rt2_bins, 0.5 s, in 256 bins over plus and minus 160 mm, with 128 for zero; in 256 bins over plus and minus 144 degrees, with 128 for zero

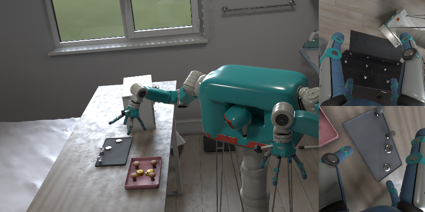R 162 -637 146, 29 -30 -91, -65 -76 4, 97, tips 0 -55 123, 94 0 111, 0 56 123, -96 0 108. L 372 255 273, -1 2 -100, 0 -100 -2, 126, tips 0 73 123, 73 0 123, 0 -73 123, -73 0 123. Base. Camera 1484 622 1065, -72 -56 -41, -57 81 -11

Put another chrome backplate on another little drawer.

0 131 101 119 131 130 130 93 128 133 128 128 128 128 128 122 128 128 128 128 128 128 128 128 128 128 0 128 128 128 128 128 128 128 128 128 128 128 128 128 128 128
